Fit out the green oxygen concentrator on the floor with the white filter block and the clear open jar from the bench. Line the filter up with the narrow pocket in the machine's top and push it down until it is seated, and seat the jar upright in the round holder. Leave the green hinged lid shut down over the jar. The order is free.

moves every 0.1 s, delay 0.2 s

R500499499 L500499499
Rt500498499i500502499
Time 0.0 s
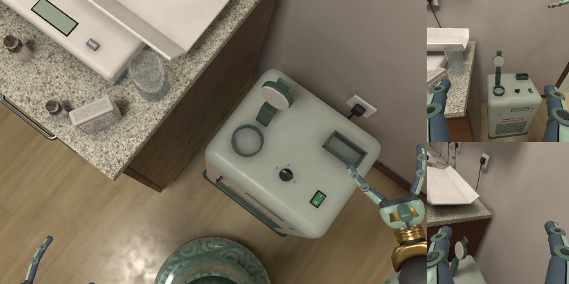C579 R566650272481512597588457522083t500451596i500549597e602700223 L447669235569523569570501429083t500550596i500451597e408721201

Rt500491495i500509495
Rt500483489i500517489
Rt500480485i500521485
Rt500485487i500517486
hold
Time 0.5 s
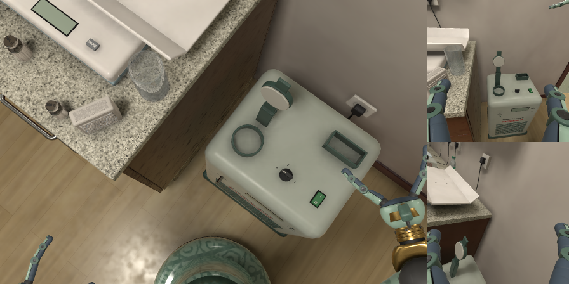C579 R566650272481513597588457522083t500438589i500560591e602700223 L447669235569523569570501429083t500550596i500451597e408721201

hold
Ri500502498
hold
Re498502504
R500500498e494504510
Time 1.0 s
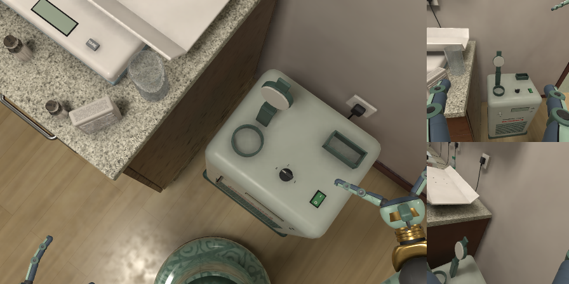C579 R566650272481512597588457522083t500427579i500571582e602700223 L447669235569523569570501429083t500550596i500451597e408721201

Re491505514
Re490505515
R498500499t500503503i500494505e490503514 L500500498
R490503503499501501500t500512510i500488510e494500510
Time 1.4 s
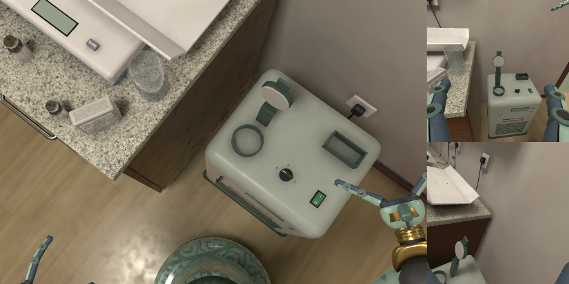C579 R566650272481512597588458522083t500427579i500573580e599702227 L447669235569523569570501429083t500550596i500451597e408721201

R481506508497502502500i500488509
R469510513495503502500t500509507i500488508
R461514517493504503500t500505503i500490506e501479507
R458517519492505505500t500504503i500490507e484483526
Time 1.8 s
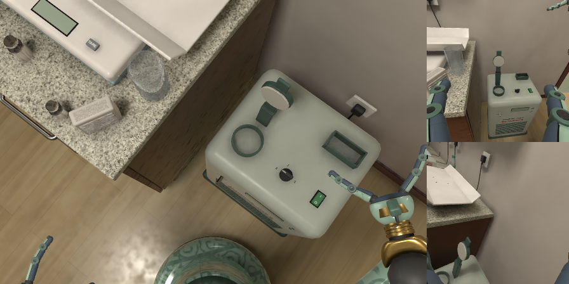C579 R560652275483515597589460522083t500437588i500562589e598699230 L447669235569523569570501429083t500550596i500451597e408721201

R455517521491506506500t500509506i500496503
R453517521490506505500t500505503i500495503
R453517520489507505500t500505503e459490538
R453517520489507505500t500501500i500494502e463484529
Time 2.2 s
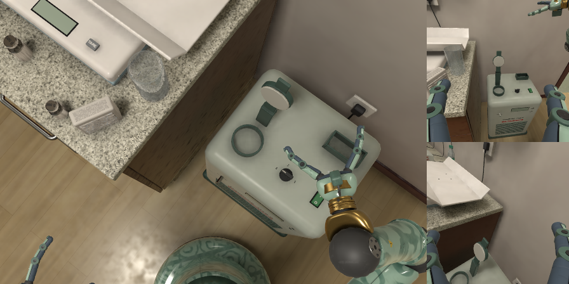C579 R541659284490526596593469518083t500445593i500553595e586694245 L447669235569523569570501429083t500550596i500451597e408721200

R454516520489507506500t500507503i500485505e464483524
R455517520488507506500t500502501i500496502e460489522
R456517520488507506500t500501501i500504499
R455517521489508506500i500507497
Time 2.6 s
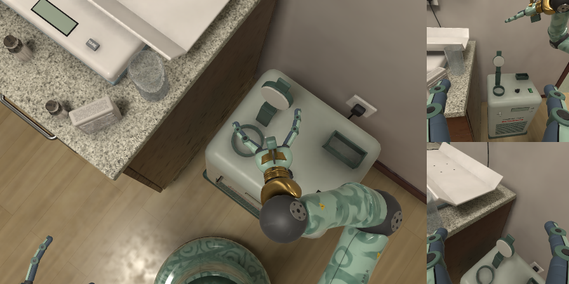C579 R521667294497542591597480512083t500450596i500544598e570687257 L447669235569523569570501429083t500550596i500451597e408721200

R455517521489508506500
R456517521489507506500i500502499
R456517520490506506500
R456517520491506505500
